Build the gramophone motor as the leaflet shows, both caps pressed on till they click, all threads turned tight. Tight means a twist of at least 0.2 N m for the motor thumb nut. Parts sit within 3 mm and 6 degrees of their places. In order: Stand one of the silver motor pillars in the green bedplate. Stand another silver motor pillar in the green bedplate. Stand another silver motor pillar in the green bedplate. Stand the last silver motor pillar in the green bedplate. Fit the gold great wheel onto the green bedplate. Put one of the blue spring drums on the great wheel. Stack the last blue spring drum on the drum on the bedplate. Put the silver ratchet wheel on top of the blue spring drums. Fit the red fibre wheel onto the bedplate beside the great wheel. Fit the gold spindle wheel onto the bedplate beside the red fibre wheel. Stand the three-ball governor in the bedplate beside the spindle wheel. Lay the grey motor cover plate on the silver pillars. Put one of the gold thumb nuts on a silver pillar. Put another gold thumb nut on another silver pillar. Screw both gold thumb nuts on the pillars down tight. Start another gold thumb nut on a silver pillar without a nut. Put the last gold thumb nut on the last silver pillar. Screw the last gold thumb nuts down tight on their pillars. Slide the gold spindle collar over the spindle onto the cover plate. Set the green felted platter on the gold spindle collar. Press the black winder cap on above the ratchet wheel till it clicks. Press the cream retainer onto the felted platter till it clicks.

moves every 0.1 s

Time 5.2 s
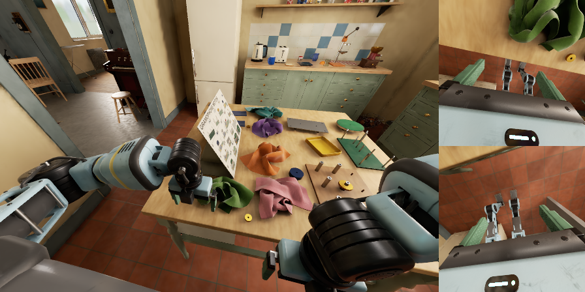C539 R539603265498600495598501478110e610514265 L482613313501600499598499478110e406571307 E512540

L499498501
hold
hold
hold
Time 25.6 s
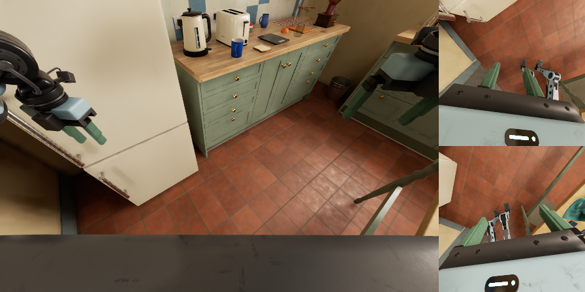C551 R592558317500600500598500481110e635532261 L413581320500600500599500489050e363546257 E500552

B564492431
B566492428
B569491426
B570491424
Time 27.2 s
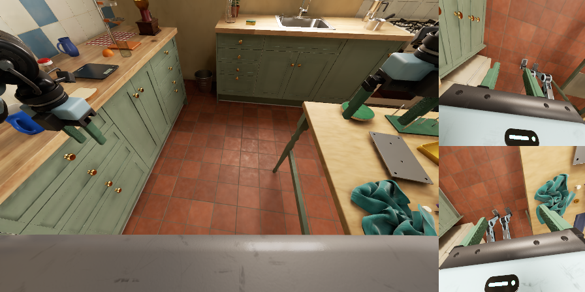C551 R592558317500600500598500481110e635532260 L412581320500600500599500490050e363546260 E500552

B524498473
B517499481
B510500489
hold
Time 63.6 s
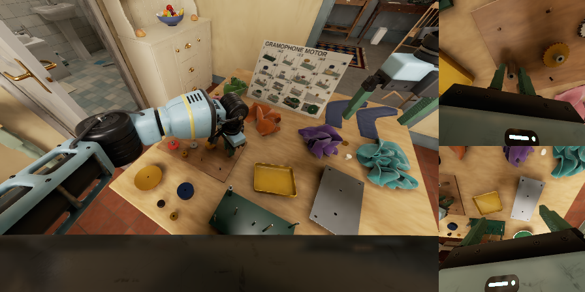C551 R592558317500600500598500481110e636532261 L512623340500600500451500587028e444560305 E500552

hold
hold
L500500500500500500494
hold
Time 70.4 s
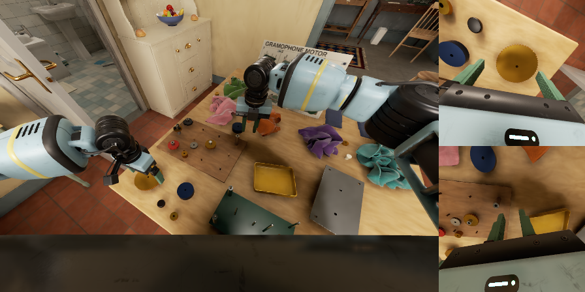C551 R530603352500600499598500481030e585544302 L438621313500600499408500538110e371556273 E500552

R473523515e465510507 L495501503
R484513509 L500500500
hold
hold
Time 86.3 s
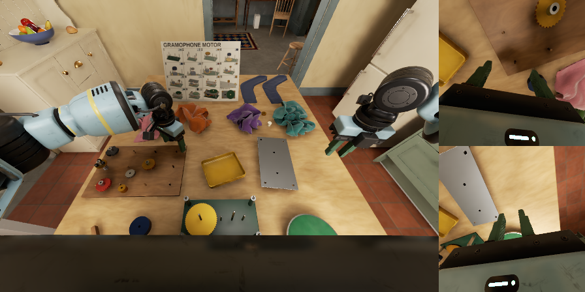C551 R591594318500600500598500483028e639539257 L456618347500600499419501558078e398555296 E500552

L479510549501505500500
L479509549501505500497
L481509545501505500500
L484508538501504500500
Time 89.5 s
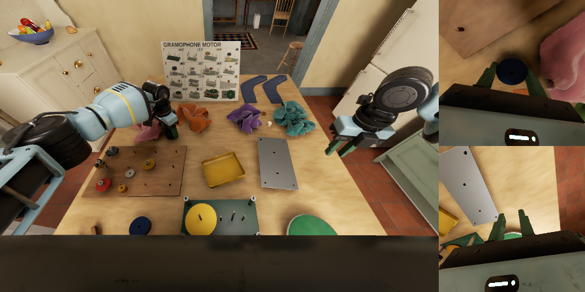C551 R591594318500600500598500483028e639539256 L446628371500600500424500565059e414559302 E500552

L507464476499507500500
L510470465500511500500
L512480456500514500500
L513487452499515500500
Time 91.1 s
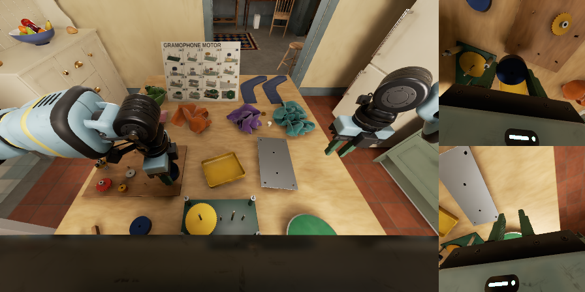C551 R591594318500600500598500483028e639539257 L464602305500600500484500599059e388548291 E500552

hold
hold
B495496500
B487488501
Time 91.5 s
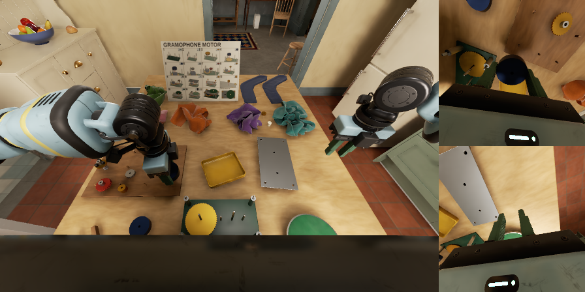C551 R591594318500600500598500483028e639539256 L464602305500600499484501599059e388548290 E500552

B478480501
L503497497501501501500 B471474501
B466470501
B465469501
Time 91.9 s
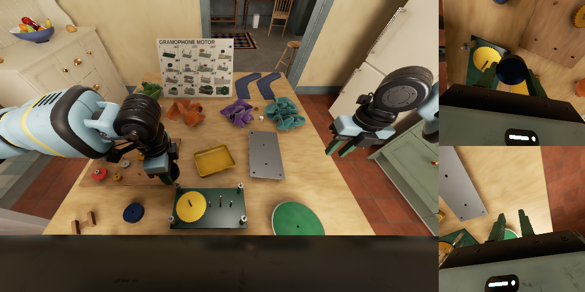C551 R591594318500600500598500482028e639539257 L464602305500600500485500599059e388548291 E500552

B466471501
L500500500 B471475501
B478480501
B486487501
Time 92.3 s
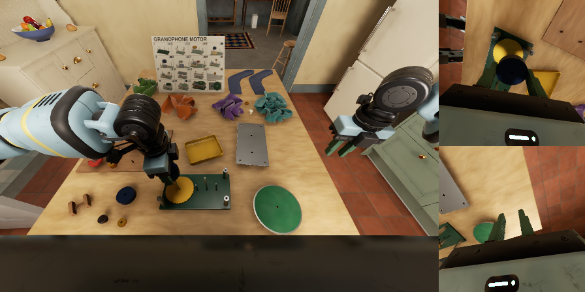C551 R591594318500600501598501483028e638539258 L464602305500600500485500599059e388548292 E500552

hold
hold
hold
hold
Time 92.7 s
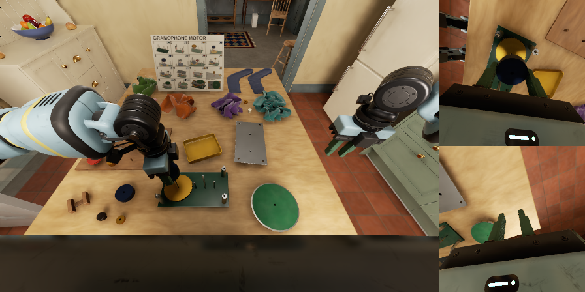C551 R591594318500600500598500483028e639539256 L464602305500600500485500599059e389548291 E500552

hold
hold
hold
hold
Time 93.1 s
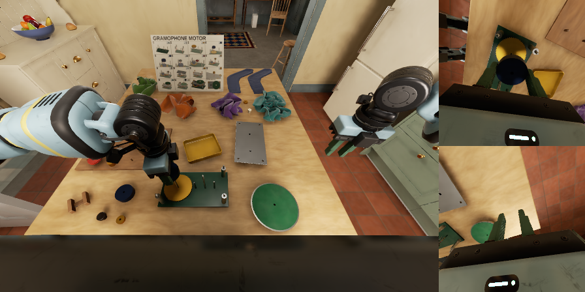C551 R591594318500600500598500483028e639539257 L464602305500600500485500599059e388548291 E500552

L500507499
L501513498
L500510498
hold
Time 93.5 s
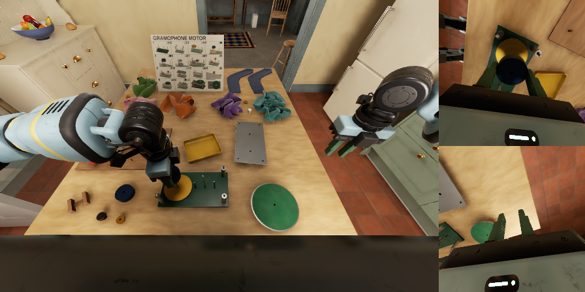C551 R591594318500600500598500483028e639539257 L464606305500600500485500599059e388550291 E500552

hold
hold
L502508500
L503516500
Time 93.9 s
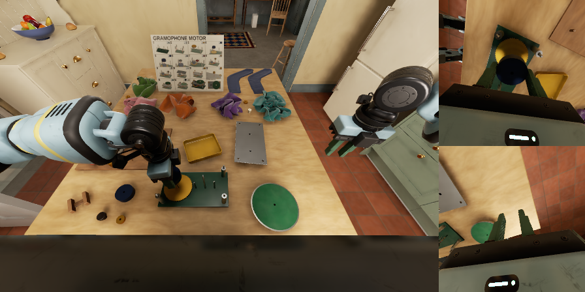C551 R591594318500600500598500483028e639539257 L464608305500600500485500599059e388551291 E500552

L502515500
L500509501
L500509500
L500513500
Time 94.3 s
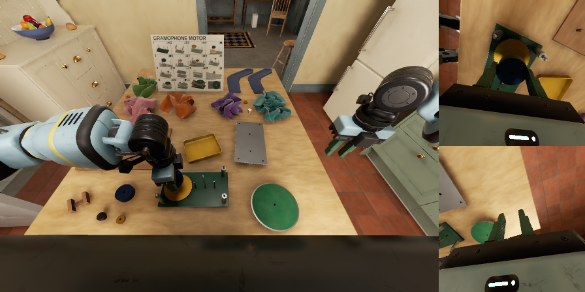C551 R591594318500600500598500483028e639539257 L465613305500600500485500599059e389554291 E500552

L500521500
L500527500
L500527500
L500524500
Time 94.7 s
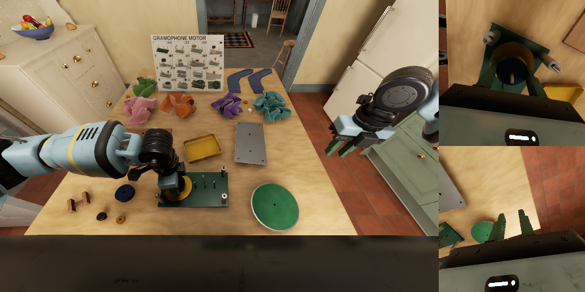C551 R591594318500600500598500483028e639539257 L465625305500600500485500599059e389560290 E500552

L500514500
hold
L500500500
hold
L500501500500500500513
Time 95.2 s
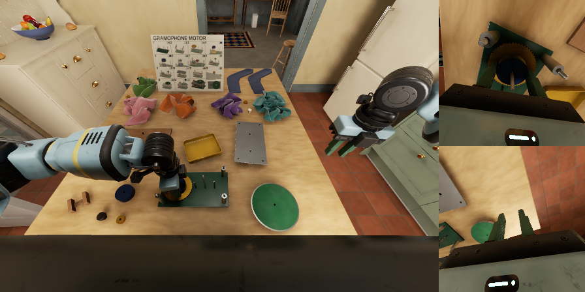C551 R591594318500600500598500483028e639539257 L465627305500600500485500599059e390562290 E500552

hold
hold
hold
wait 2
L500487500e499490502
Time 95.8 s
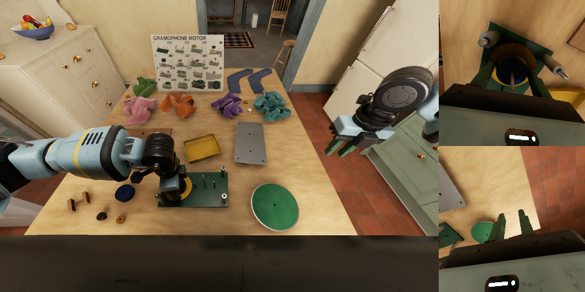C551 R591594318500600500598500483028e639539257 L465628305500600500485500599072e390562290 E500552

L500472500
L500460500
L500454499
L496452499
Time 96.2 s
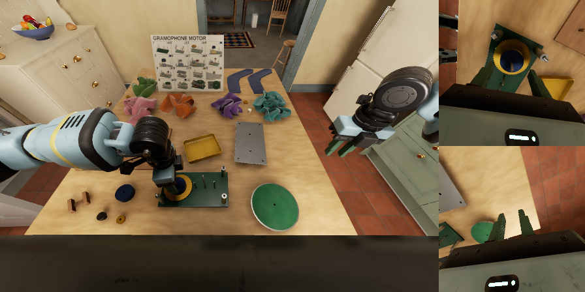C551 R591594318500600500598500483028e639539257 L464612305500600500485500599072e389554291 E500552

L489457498
L475481497
L461506496
L455521496e465503465
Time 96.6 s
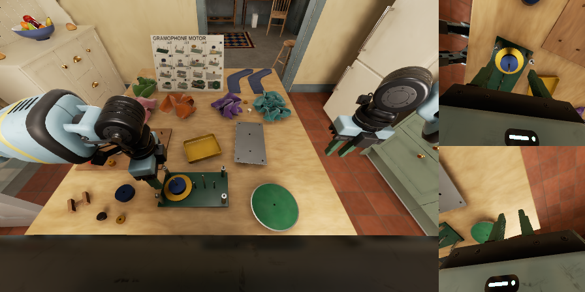C551 R591594318500600500598500483028e638539257 L454603304500600500485500599072e379549284 E500552

L455524496
L456525496
L456525495
L456525495
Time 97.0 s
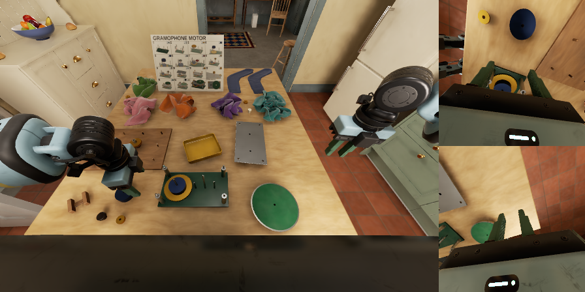C551 R591594318500600500598500483028e639539257 L435613302500600500485500599072e366551267 E500552

L457524496
L462521497
L470517497
L483509498500499500500
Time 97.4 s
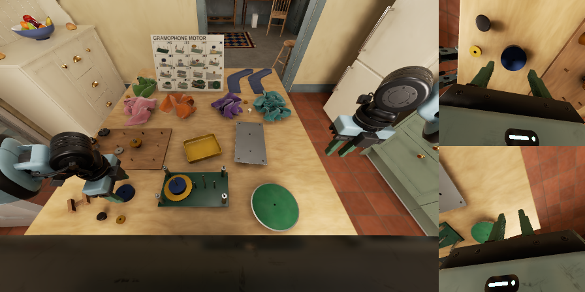C551 R591594318500600500598500483028e639539257 L418623301500600500485500599072e360551254 E500552

hold
hold
hold
hold
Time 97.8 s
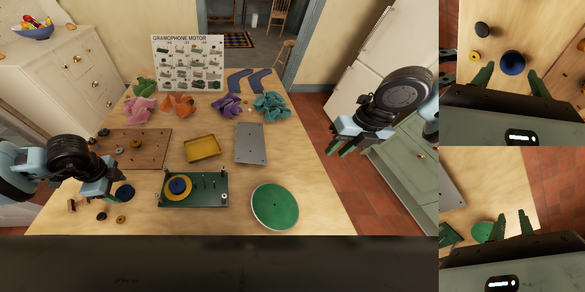C551 R591594318500600500598500483028e639539257 L417623301500600500484500599072e359551252 E500552

L500509501
L499518501
L499522501
L500520500
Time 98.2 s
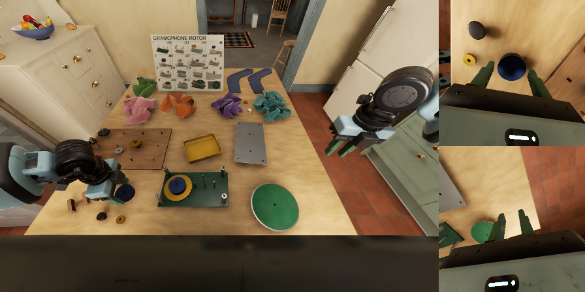C551 R591594318500600500598500483028e639539257 L417629301500600500484500599072e360553253 E500552

L501512500
hold
hold
L500500500500500500494
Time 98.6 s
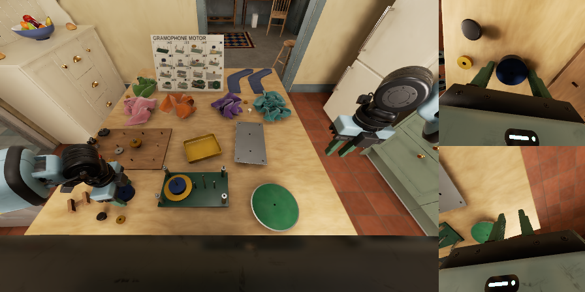C551 R591594318500600500598500483028e639539257 L417632301500600500484500599072e360554254 E500552

hold
hold
L500500500500500500494
hold
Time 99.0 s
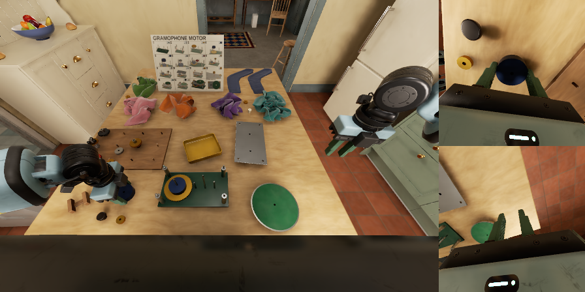C551 R591594318500600500598500483028e639539257 L417632301500600500484500599060e360554254 E500552

L500500500500500500494
hold
hold
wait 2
L500488500e499492500
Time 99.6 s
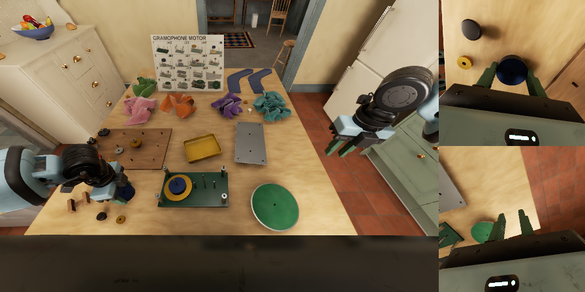C551 R591594318500600500598500483028e639539257 L417632301500600500484500599060e360554254 E500552

L502476500
L510466501
L520463501
L532467503
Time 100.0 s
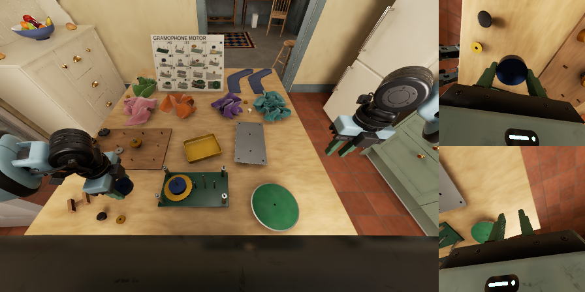C551 R591594318500600500598500483028e639539257 L423618302500600500484500599060e360550256 E500552

L541476504
L545481505
L546483505
L546483504e528497540
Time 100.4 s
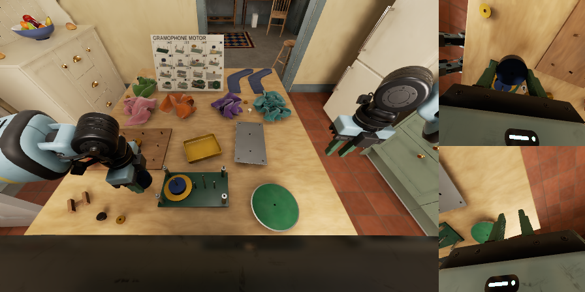C551 R591594318500600500598500483028e639539257 L442610303500600500484500599060e369551272 E500552

L545483504e531495539
L546482504e534495537
L543486504e535497533
L532497504
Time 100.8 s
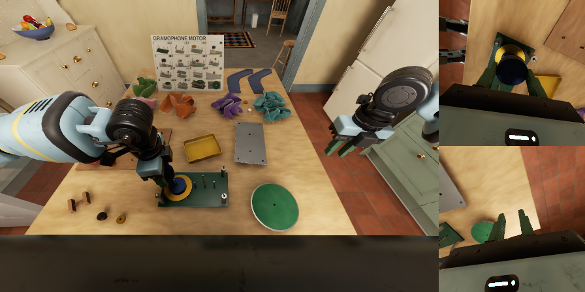C551 R591594318500600500598500483028e639539257 L461604305500600500484500599060e384549288 E500552

L518510501
L507509500
hold
hold
hold
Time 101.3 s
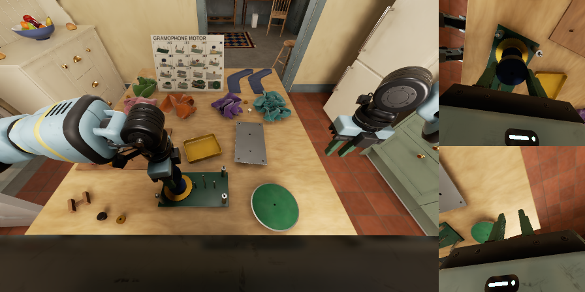C551 R591594318500600500598500483028e639539257 L464607305500600500484500599060e389551291 E500552

L500506500
L500513500500500501500
L500513501
L500508500
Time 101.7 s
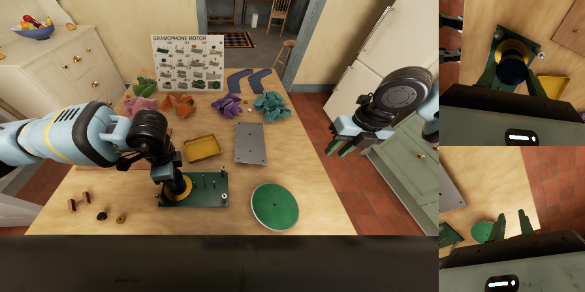C551 R591594318500600500598500483028e639539257 L464611305499600500484500599060e389553291 E500552

L500506500501500500500
L500507500
L500513500
L500519500
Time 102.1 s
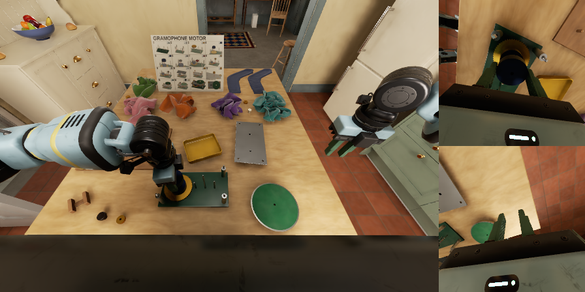C551 R591594318500600500598500483028e639539257 L464615305499600501484499599060e389555291 E500552

L500521500
L500518500
L500511500
hold
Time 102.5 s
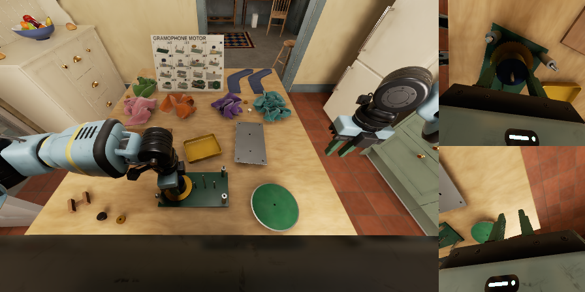C551 R591594318500600500598500483028e639539257 L464623305499600500484500599060e390559290 E500552

hold
L500501500500500500513
hold
hold
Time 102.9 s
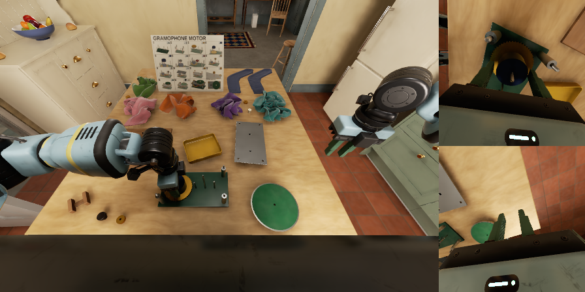C551 R591594318500600500598500483028e639539257 L464623305499600500484500599073e389560290 E500552

hold
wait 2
L500487500
L499473500
L495463503500501500500e495478501
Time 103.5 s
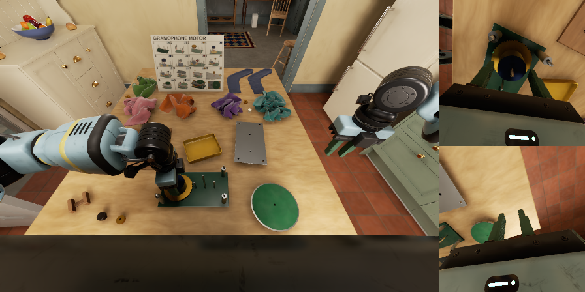C551 R591594318500600500598500483028e639539257 L464617305499600501484499599073e389557290 E500552

L488461507500502501495e491475498
L475474514500505500500
L463493521499508500494
L456505525499510500497
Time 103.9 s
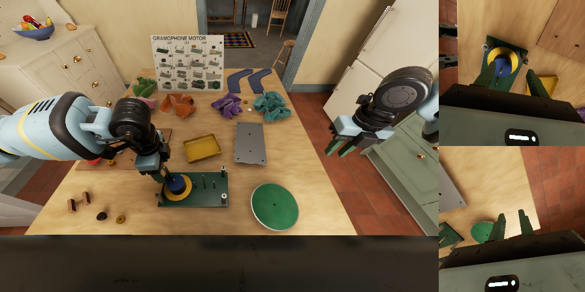C551 R591594318500600500598500483028e639539257 L454606311499600500491499600066e382550286 E500552

L456508525499510500496
L456508525500509500500
L457508525500509500497
L456508525500509500500
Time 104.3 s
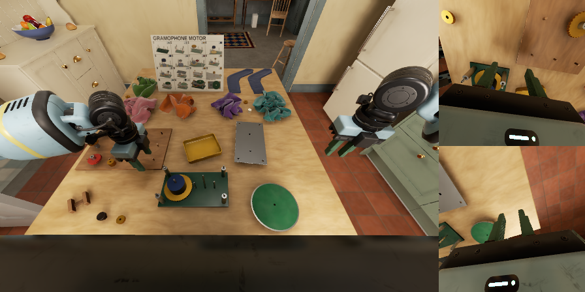C551 R591594318500600500598500483028e639539257 L435610323500600500506500600059e373550277 E500552

L456509525500509500497e490497488
L456509525500509500500
L457508525500509500496
L457508526501509500500
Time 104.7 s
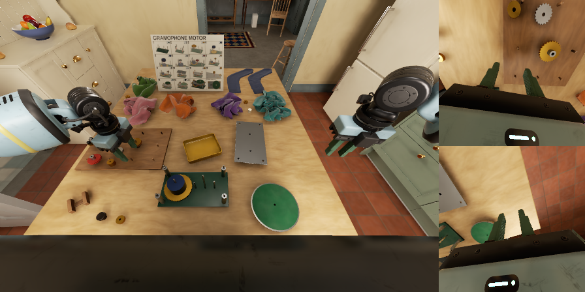C551 R591594318500600500598500483028e639539257 L416614334500600499519501598052e370549273 E500552

L457509525501510500497
L457509525500510500500
L459510524500509500500
L472515517500506501500
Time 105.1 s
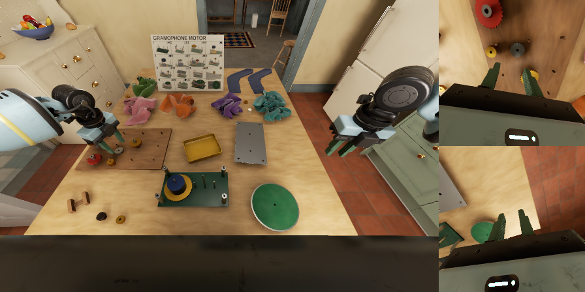C551 R591594318500600500598500483028e639539257 L399617344501600500531500595049e371551274 E500552

L485519509500503501500
L494514503
hold
hold
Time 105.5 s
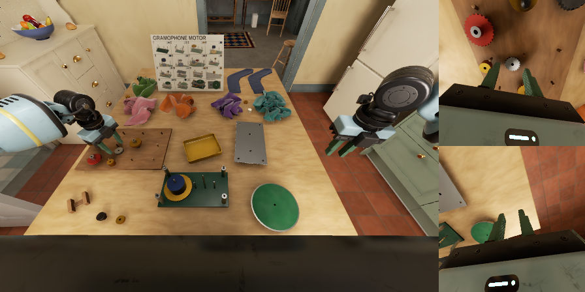C551 R591594318500600500598500483028e639539257 L393623347500600499536501593049e372553275 E500552

L501500500
hold
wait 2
L501500501
hold
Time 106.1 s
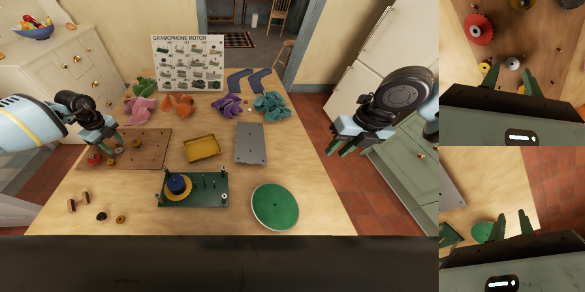C551 R591594318500600500598500483028e639539257 L394623348500600500536500593049e372553275 E500552

hold
hold
L499507500
L498514500
L499517500
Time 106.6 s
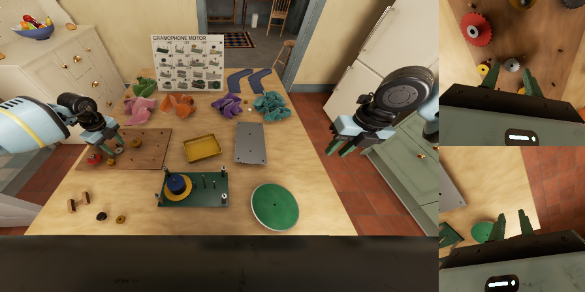C551 R591594318500600500598500483028e639539257 L393626348500600500535500594049e373554276 E500552

L499515500
L500509500
L500503500
hold
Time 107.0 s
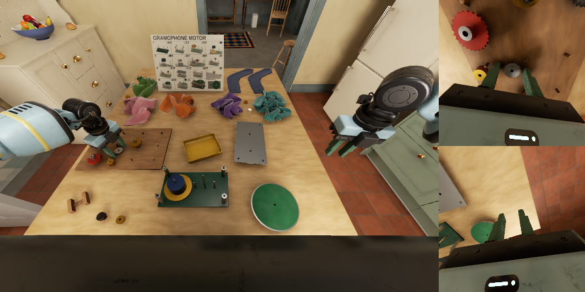C551 R591594318500600500598500483028e639539257 L393630348500600500535500594049e373556276 E500552

L500500500501500500494
hold
L500500500500500500494
hold
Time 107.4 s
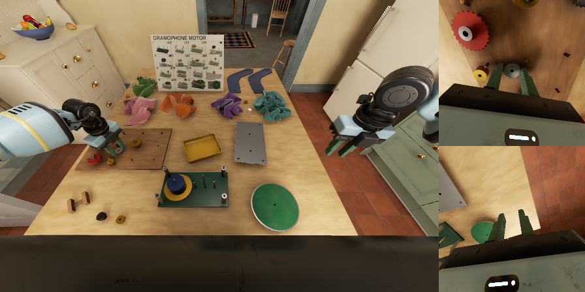C551 R591594318500600500598500483028e639539257 L393630348500600500535500594037e373556276 E500552

L500500501500500500494
hold
L500500500500500500494
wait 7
L500486499
